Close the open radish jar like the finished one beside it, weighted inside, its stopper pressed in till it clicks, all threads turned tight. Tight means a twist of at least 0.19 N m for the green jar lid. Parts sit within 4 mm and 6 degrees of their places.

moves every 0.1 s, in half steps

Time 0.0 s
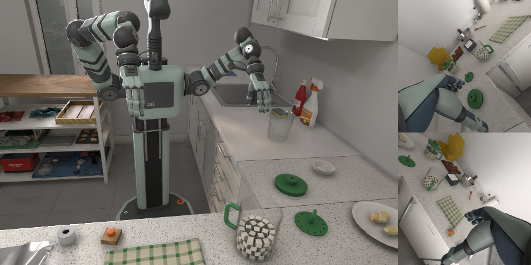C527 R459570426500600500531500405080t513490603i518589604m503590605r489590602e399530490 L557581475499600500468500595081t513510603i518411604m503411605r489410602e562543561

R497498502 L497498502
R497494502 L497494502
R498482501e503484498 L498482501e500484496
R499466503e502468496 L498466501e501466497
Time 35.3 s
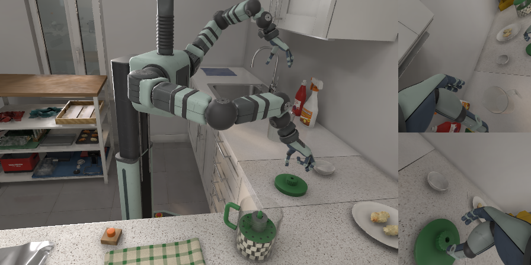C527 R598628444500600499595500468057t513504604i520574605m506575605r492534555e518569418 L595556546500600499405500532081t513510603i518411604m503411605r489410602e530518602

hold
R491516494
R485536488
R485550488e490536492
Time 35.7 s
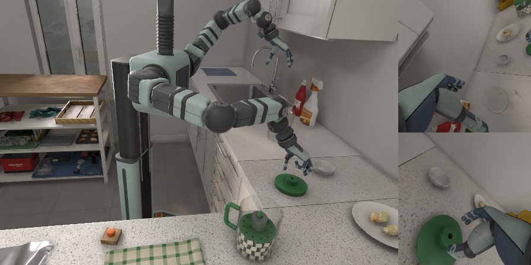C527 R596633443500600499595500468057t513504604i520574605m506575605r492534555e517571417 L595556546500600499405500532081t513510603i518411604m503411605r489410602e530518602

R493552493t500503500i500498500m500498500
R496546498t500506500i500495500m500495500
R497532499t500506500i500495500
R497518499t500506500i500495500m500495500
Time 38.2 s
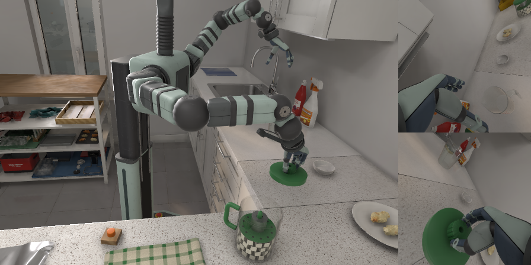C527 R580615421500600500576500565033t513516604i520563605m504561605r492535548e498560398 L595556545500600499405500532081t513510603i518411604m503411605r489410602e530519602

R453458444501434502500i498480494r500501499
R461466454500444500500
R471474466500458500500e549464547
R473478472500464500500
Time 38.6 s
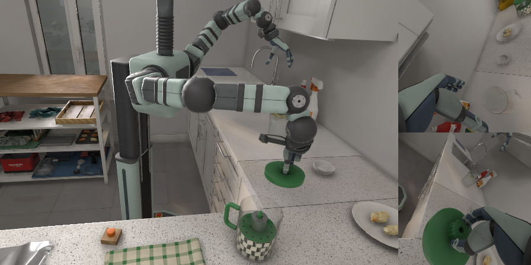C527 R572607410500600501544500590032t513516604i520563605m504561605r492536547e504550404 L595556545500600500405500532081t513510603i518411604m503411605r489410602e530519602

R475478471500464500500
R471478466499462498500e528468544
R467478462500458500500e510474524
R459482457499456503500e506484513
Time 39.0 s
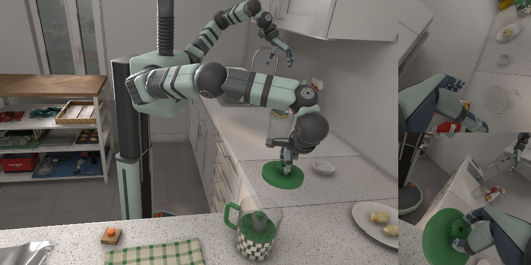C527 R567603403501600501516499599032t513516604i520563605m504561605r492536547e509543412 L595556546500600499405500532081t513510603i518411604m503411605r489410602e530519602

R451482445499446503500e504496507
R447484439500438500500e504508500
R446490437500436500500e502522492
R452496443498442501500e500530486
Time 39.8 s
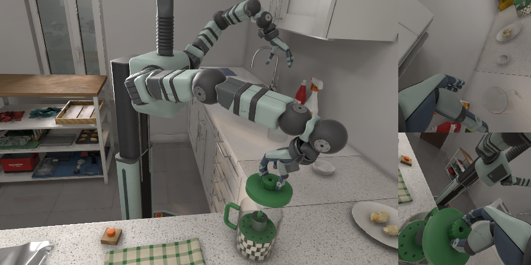C527 R552600383499600500452499587032t513516604i520563605m504561605r492536547e509547410 L595556545500600500405500532081t513510603i518411604m503411605r489410602e530519602

hold
R496500505
hold
hold
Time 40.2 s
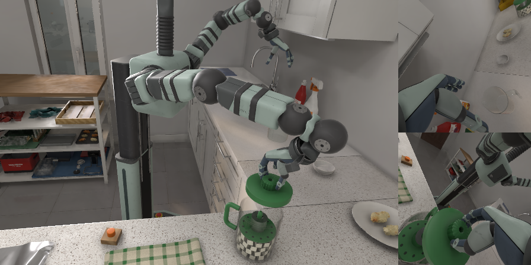C527 R552600383499600500451500587032t513516604i520563605m504561605r492536547e509547410 L595556545500600499405500532081t513510603i518411604m503411605r489410602e530519602

hold
hold
R496498505
Rt502534487
R496498505
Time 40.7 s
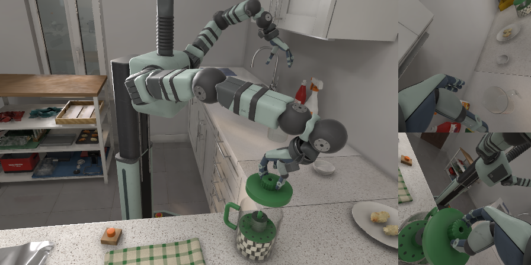C527 R552600383499600500452500587032t512516604i520563605m504561605r492536547e508546410 L595556545500600500405500532081t513510603i518411604m503411605r489410602e530519602

hold
hold
hold
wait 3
R486500485
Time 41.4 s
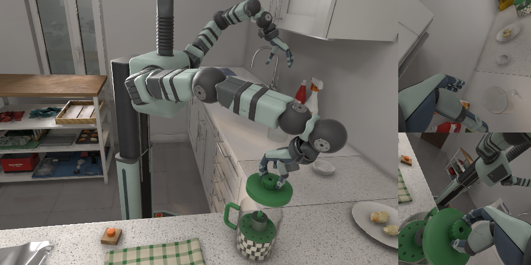C527 R552600383499600500452500587032t511516604i520562605m504561605r492536547e508546410 L595556545500600500405500532081t513510603i518411604m503411605r489410602e530519602

R474504467
R471516462
R473528465
R483530480
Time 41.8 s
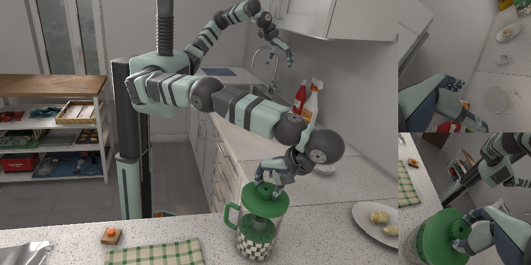C527 R547603376499600500452500587032t511516604i520562605m504561605r492536547e507553407 L595556545500600500405500532081t513510603i518411604m503411605r489410602e530519602

R491528494
R495524503
R497520507
R496510505
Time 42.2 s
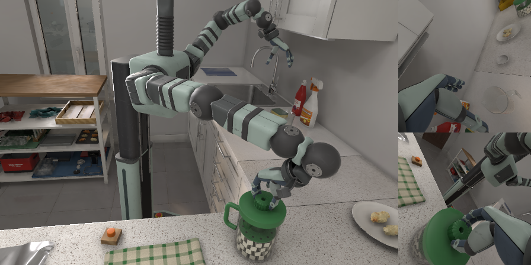C527 R547609374499600500451500587032t511516604i520563605m504561605r492536547e507557406 L595556545500600499405500532081t513510603i518411604m503411605r489410602e530519602

hold
Rt505533487m501484494
hold
R495502503500506500500
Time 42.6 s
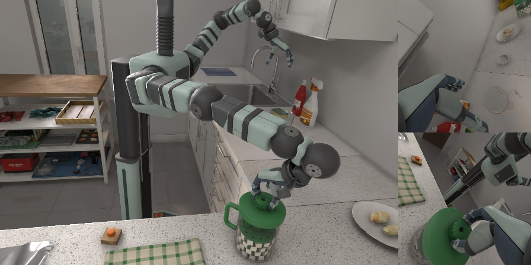C527 R547609375499600500452500588032t511516604i520562605m505561605r492536547e508557406 L595556546500600499405500532081t513510603i518411604m503411605r489410602e530519602

R494504502500542500500
R496504500499580498500
R496504500500600500500
R494504502500602500500t507534488
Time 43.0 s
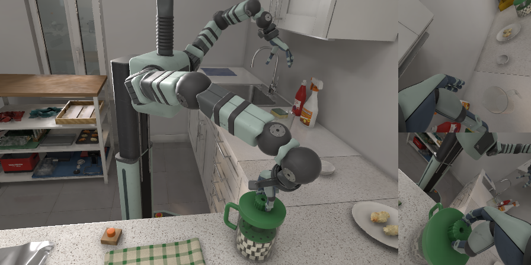C527 R547610375500600500508500600032t509516604i520562605m506561605r492536547e499548401 L595556545500600499405500532081t513510603i518411604m503411605r489410602e530519602

R496504500500602500500
R494506502500604500500
R494506502501604502500
R495504503501602502500
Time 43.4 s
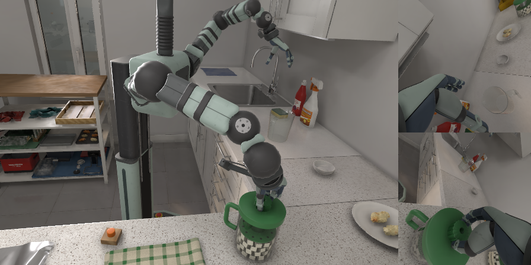C527 R547610374500600500574500567033t510516604i520561605m506561605r492536547e476541392 L595556545500600499405500532081t513510603i518411604m503411605r489410602e530519602

R495506503500602500500t508535487m499485495
R495506503500604500500
R498506504501604502500
R498508504501602502500
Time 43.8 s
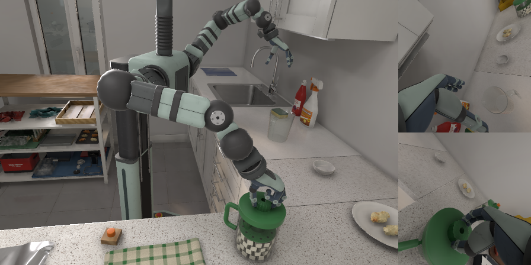C527 R546610374500600500600500497033t510515604i520561605m505560605r492536547e458545388 L595556545500600500405500532081t513510603i518411604m503411605r489410602e530519602

R499508506500602500500t509535487
R499508506500604500500
R499508506500602500500
R500508504500602500500
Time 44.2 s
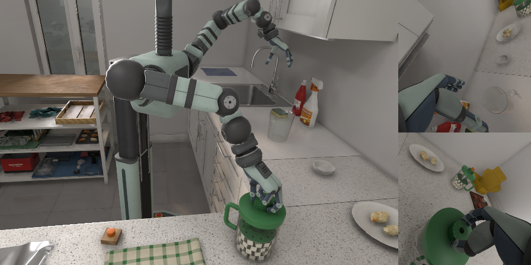C527 R546610374500600500571500429033t512515604i520562605m505560605r492536547e463540390 L595556545500600500405500532081t513510603i518411604m503411605r489410602e530519602

R502508506500602500500
R503508505500604500500
R502508503500604500500
R501508502500604500500
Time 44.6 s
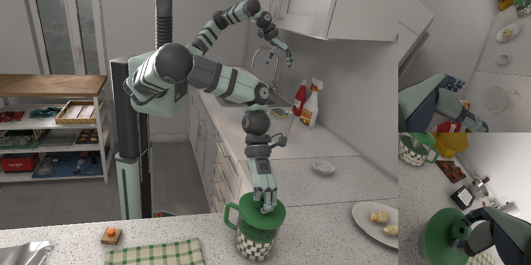C527 R545610374500600500502500400033t512515604i520561605m505560605r492536547e487532401 L595556546500600499405500532081t513510603i518411604m503411605r489410602e530519602

R501510502500604500500
R500510500500604500500
R500510500501604502500
R498510497498604501500
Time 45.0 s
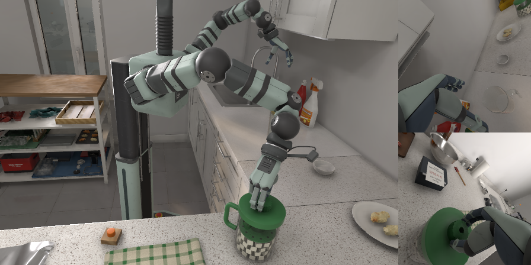C527 R545610375499600500432500426033t513515604i520561605m505559604r492536547e511536418 L595556546500600499405500532081t513510603i518411604m503411605r489410602e530519602

R530530510496582498500
R533536515501574494500
R499502503505564497500t505534488i499482496
R484496493505546504500
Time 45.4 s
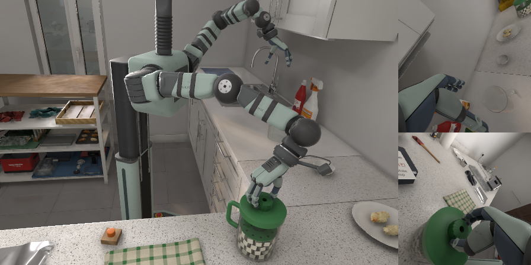C527 R546610375500600499405500470033t513516604i521563605m505561605r492536547e526556433 L595556546500600499405500532081t513510603i518411604m503411605r489410602e530518602

R489498490
R492498498500504500500
Rt505535487i497483496
hold
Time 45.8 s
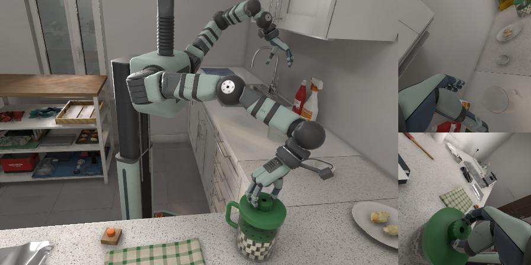C527 R546610375500600500404500473033t511516604i520562605m506561605r492536547e526556433 L595556546500600499405500532081t513510603i518411604m503411605r489410602e530519602

Rt504527492i498487497m499488496e499496498
R496496498t501510498i500495499m500496499
Rt500499500i501500500m500501500
R494494499i501501500
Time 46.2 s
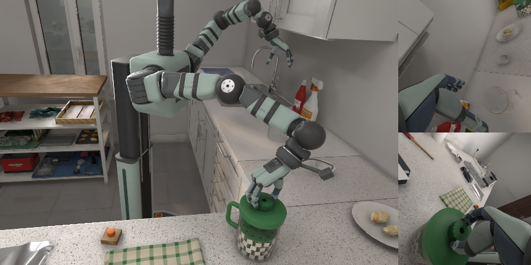C527 R546610375500600500404500473036t511513604i521563605m505562605r492536547e526555433 L595556546500600499405500532081t513510603i518411604m503411605r489410602e530518602

R494492499499496498500m500501500
R496494498499480498500t501501500i500502500m500501500
R493498497500462500500t501499500i500503500m500503500e490462495
R490498499500452500500t501495500i500506500m500506500r500499502e474432478
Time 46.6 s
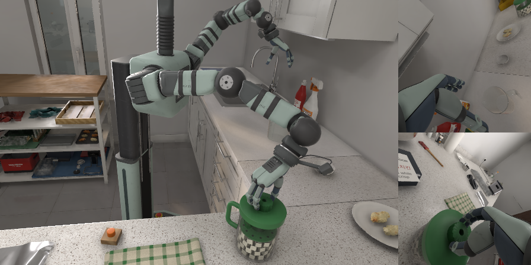C527 R546609374500600500411500455041t511511604i521565605m505564605r492536547e524550433 L596556545500600499405500532081t513510603i518411604m503411605r489410602e530519602

R491496501500450500500t501493500i499509500m500509500r500499504e461414475
R496496500500436500500t501490500i499510500m500510500r500499504e447404476
R497498499500418500500t501495500i499506500r500499505
R498498501499404498500r500499505
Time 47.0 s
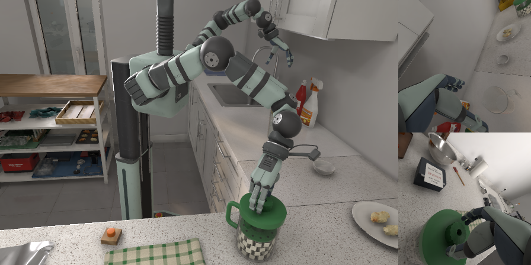C527 R546609374500600500438500422059t512503604i520575606m505574605r492534551e513530427 L595556545500600499405500532081t513510603i518411604m503411605r489410602e530518602

R498500501499396498500t500501500m500501500
R498500501500392500500t500501500
R497500499500392500500
R496500498502392499500
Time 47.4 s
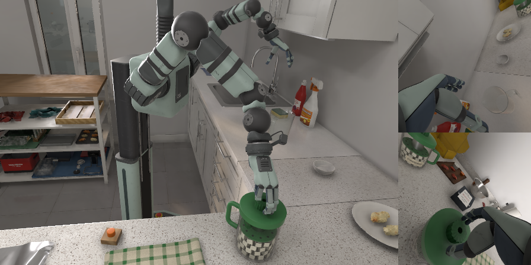C527 R546609375500600500522500402058t512504604i520575606m505575605r492534555e494516419 L595556546500600499405500532081t513510603i518411604m503411605r489410602e530519602

R496500498502390499500
R498500497500388500500
R498500497500388500500
R499498498502390499500
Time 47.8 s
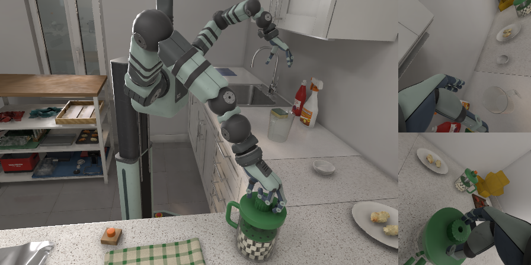C527 R546609374500600501586501450058t512504604i520575606m505575605r492534555e474516407 L595556545500600499405500532081t513510603i518411604m503411605r489410602e530519602

R500498500502388499500
R500498500499388498500
R498500501499388498500
R498498501500390500500
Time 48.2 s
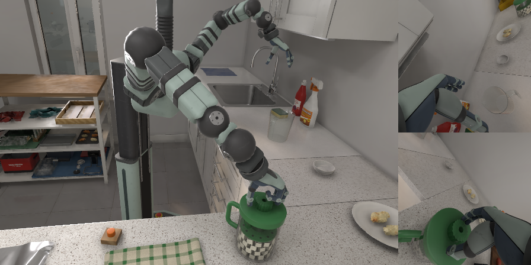C527 R546609374500600501595500530058t512504604i520575606m505575605r492534555e471524400 L595556545500600500405500532081t513510603i518411604m503411605r489410602e530519602

R499498503500390500500
R498500504502390499500
R498502504502390499500
R497502502500390500500t500503500i500498500m500497500
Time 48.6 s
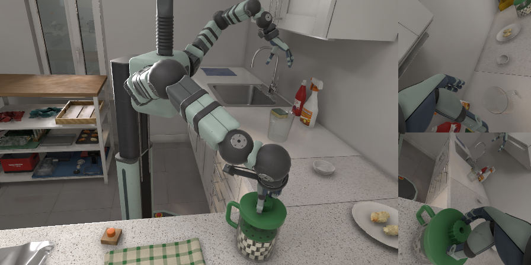C527 R547609374500600500543500590058t512504604i520575606m505575605r492534555e484540395 L595556545500600500405500532081t513510603i518411604m503411605r489410602e530519602

R497502502498388501500t500505500i500496500m500495500e585600510
R495502503501398502500t500505500i500496500m500495500
R496502505501418502500t500505500i500496500m500495500e570568532
R493502504501434502500t500505500i500496500m500495500e558548536
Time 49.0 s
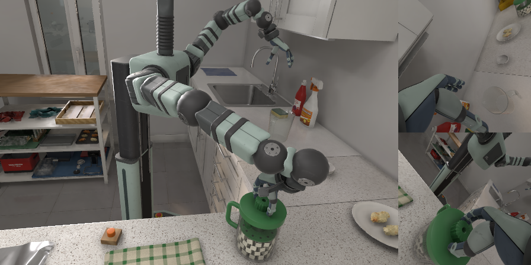C527 R546610374500600500475500597047t513509604i520570605m505569605r492534555e500558399 L595556545500600500405500532081t513510603i518411604m503411605r489410602e530519602

R496498505500440500500t500505500i500495500m500495500e550524537
R496498505500456500500t500504500i500495500m500500499e536506531
Rt500504500i500495500m500501500
Rt500504500i500495500
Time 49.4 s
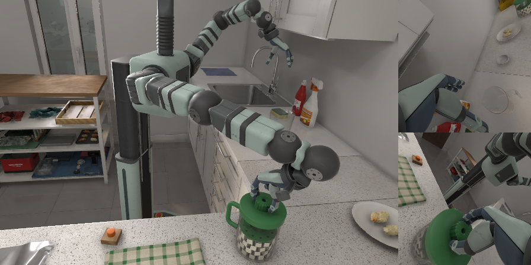C527 R546610374499600500452500588039t513514604i520565606m505568605r492534555e507560405 L595556546500600499405500532081t513510603i518411604m503411605r489410602e530519602

Rt500504500i500499500
Rt500504500
Rt500499500i500498500m500499500
Rt501509499i499492499m500494499r500500499
R496502505500524500500t501515497i499489498m500491498r500500497
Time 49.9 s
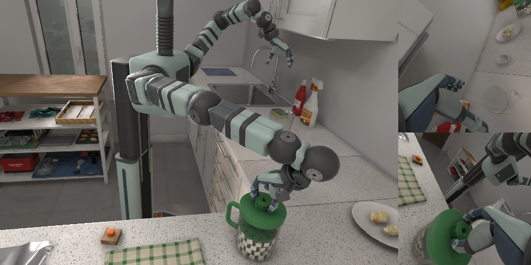C527 R546610374499600500452500588037t512516604i520564606m505568605r492534555e507560405 L595556545500600500405500532081t513510603i518411604m503411605r489410602e530519602

R495506503499564498500t501517496
R497510502499592498500t502522493i498488497m500490497
R497510502500598500500t503524492i498486497m500488497r500500498
R497510499500600500500t503529490i498484496m499486496r500500498
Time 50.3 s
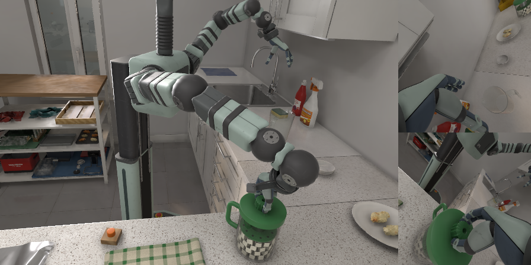C527 R546611374500600500508500600034t512518604i520563605m505566605r492534552e495547399 L595556546500600499405500532081t513510603i518411604m503411605r489410602e530519602

R499510498500602500500t504532488i498482496m499485496r500500498
R499510498500600500500r500500498
R500512496498600501500r500500498
R500512496498602501500r500501498
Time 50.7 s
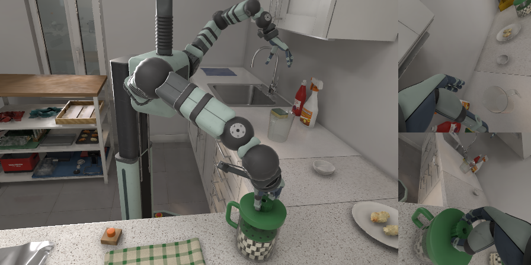C527 R546611375500600500566500575033t513519604i521563605m505566605r492534550e474539393 L595556546500600499405500532081t513510603i518411604m503411605r489410602e530519602

R498512494500600500500
R498514494500600500500
R497516492499602503500
R496516493499602503500t500532488i497482495m500486496r500501499
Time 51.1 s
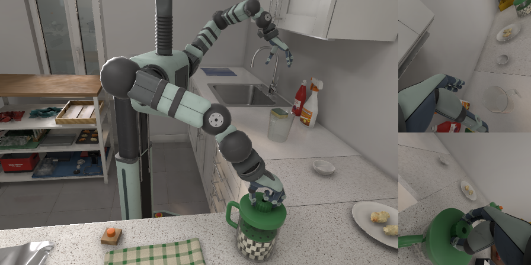C527 R546612375501600501599499511033t515518604i521563605m505565604r492535548e459540390 L595556546500600499405500532081t513510603i518411604m503411605r489410602e530519602

R495516492501602502500
R493516493501600502500
R493518493499602503500
R493518493499602503500
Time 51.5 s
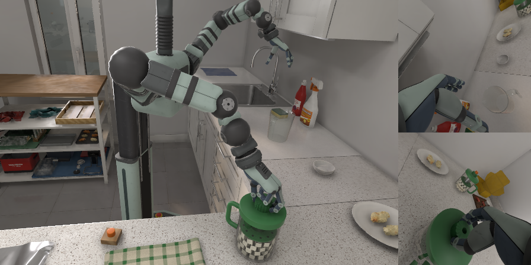C527 R547612376501600501574500433033t514518604i521562605m505565604r492536547e466533394 L595556546500600499405500532081t513510603i518411604m503411605r489410602e530518602

R491518494499598503500
R490520492501588502500
R489520493501578502500
R487518494501574502500
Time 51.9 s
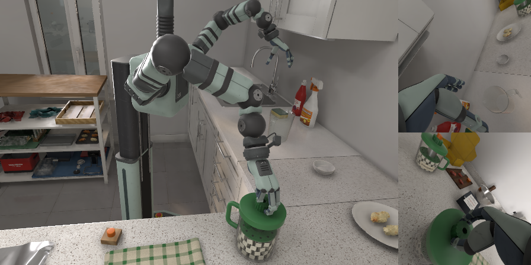C527 R547612375502600500519500402033t513518604i521562605m505565604r492536547e486528403 L596556546500600499405500532081t513510603i518411604m503411605r489410602e530518602

R488518496502574503500
R488518496502572503500
R489518497502572503500
R487518499502572503500
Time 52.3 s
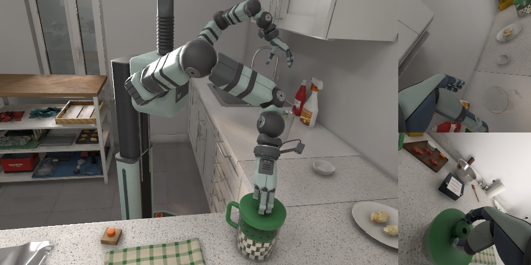C527 R547612375502600499467500406033t513518604i521562605m505565604r492536547e502532411 L596556546500600499405500532081t513510603i518411604m503411605r489410602e530518602

R487518499502572503500t503532488
R488518500502572503500
R489518502504574502500
R498524508504572500500
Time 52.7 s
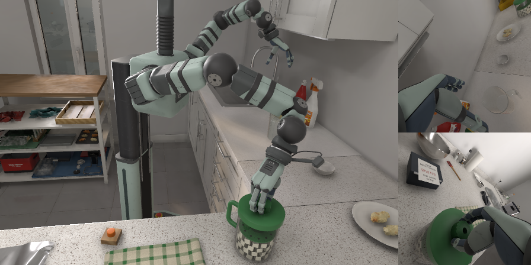C527 R546612374501600499424500435033t512518604i521562605m506566604r492536547e517541424 L595556546500600499405500532081t513510603i518411604m503411605r489410602e530519602

R507524515506564498500
R502514511503550501500
R494502499500490500500
R496502498
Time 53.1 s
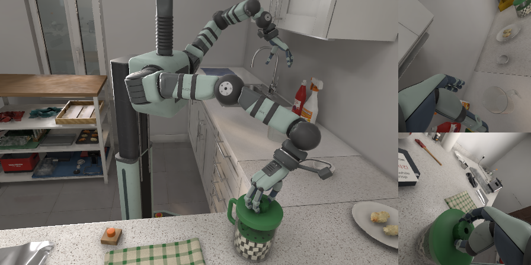C527 R546612373501600498409500459032t506520603i521562605m505568604r492536547e525554431 L595556545500600499405500532081t513510603i518411604m503411605r489410602e530519602

R498502501500478500500
Rt507530489
hold
Rt504522493i498487497m500488497
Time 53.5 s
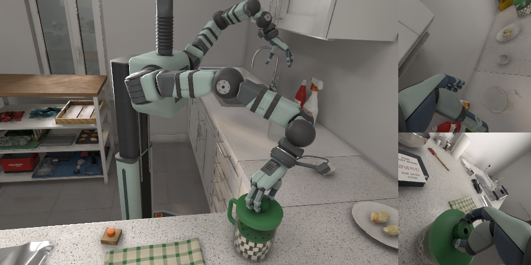C527 R546611374501600498413500451033t508520604i520563605m505568605r492536547e523550430 L595556546500600499405500532081t513510603i518411604m503411605r489410602e530519602

R498500501t501507499i500496500m500496500
R497496502t501500500i500501500m500501500
Rt501499500
R497494502i500501500e500490504
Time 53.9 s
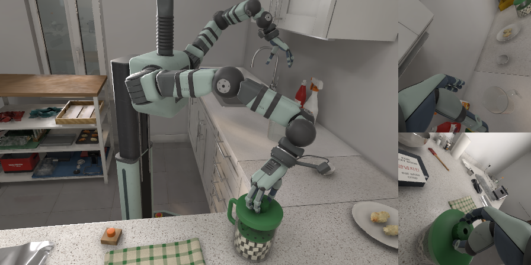C527 R546611374501600498413500451037t508518604i521565605m505570605r492536547e523549429 L595556545500600500405500532081t513510603i518411604m503411605r489410602e530519602

R495478503t501499500m500501500e499480510
R489462502t500497500i500503500m500503500e496470512
R475458502t502491500i500506500m500507500r500499503e483450503
R454464503500498500500t503489500i499508500m500508500r500499504e464428487
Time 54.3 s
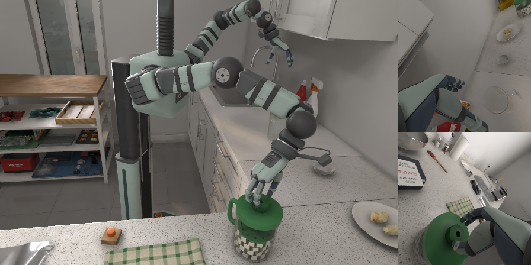C527 R545605374501600498413500450043t509514604i521568605m505573605r492535548e520540430 L595556546500600499405500532081t513510603i518411604m503411605r489410602e530519602

R428478503500496500500i499505500m500505500r500499505e441410474
R408488501500494500500m500501500r500499505e426408473
R396498504501494502500t501498501m500498500e420420475
R388506507501496502500m500497500r500500503e419440469
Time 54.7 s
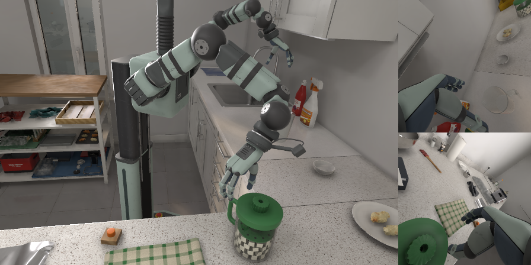C527 R527602375501600498415500447056t512506604i520573605m505577605r492534554e504520424 L595556545500600499405500532081t513510603i518411604m503411605r489410602e530518602

R388514507501496502500m500497500
R387518505501494502500m500497500
R389522504501494502500
R392524504500494500500
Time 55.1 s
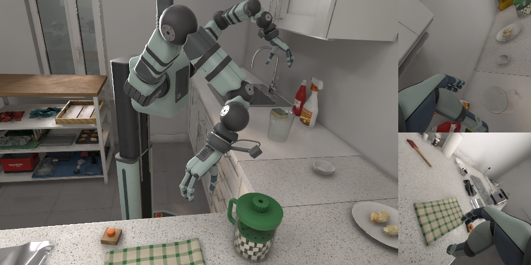C527 R504606376501600499417500444055t512506605i520573605m505574605r492534555e485512417 L595556545500600499405500532081t513510603i518411604m503411605r489410602e530519602

R390528506500496500500
R393532506501496502500t501500500i500499500m500499500
R396536507501494502500t501503500i500495500m500495500
R399538505501494502500t500507500i500492500m500492500e446504482
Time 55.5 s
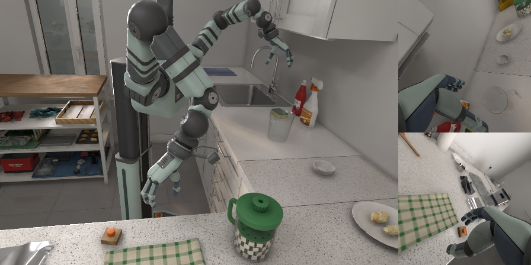C527 R481613377501600500420501440053t513506605i520571605m505572605r492534555e469512410 L595556545500600499405500532081t513510603i518411604m503411605r489410602e530519602

R400542506501494502500t500510500i500495500e471500495
R400546506i500495500m500495500e497496502
R409546505500496500500t500503500i500496500m500496500e515502502
R416546506500494500500i500499500m500499500e525510494
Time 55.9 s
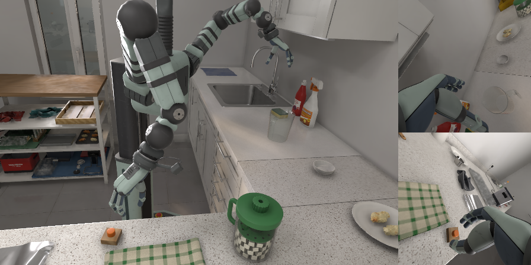C527 R460623379501600500422501437036t513515605i520564605m505564605r492534555e466512410 L595556545500600499405500532081t513510603i518411604m503411605r489410602e530519602

R437536504t501512498i500494499m500494499r500500499e529516489
R456526502t500502500i500499500m500499500r500499500e526516488
R475514502t501511498i500493499m500494499r500500499e515512493
Rt500496500i500501500m501501500r500500501
